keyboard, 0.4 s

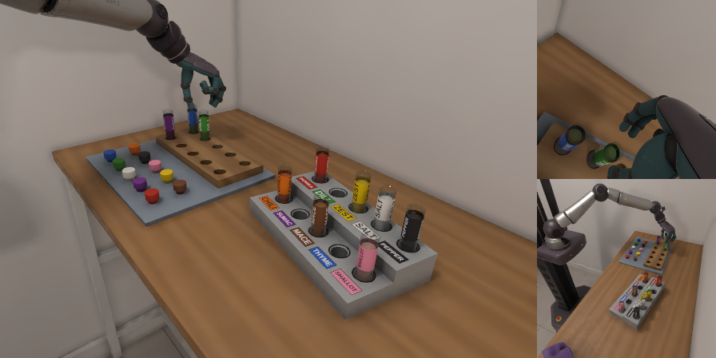R -162 306 954, 0 100 0, 83 0 55, 44, tips 15 17 124, 24 77 125, 6 77 125, -10 40 66, -21 39 59. Base. Camera 435, 1 48 88, 100 -2 0

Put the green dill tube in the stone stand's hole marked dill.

> f9 x6 thumb 0 5 0 index 0 -5 0 middle 0 -6 0
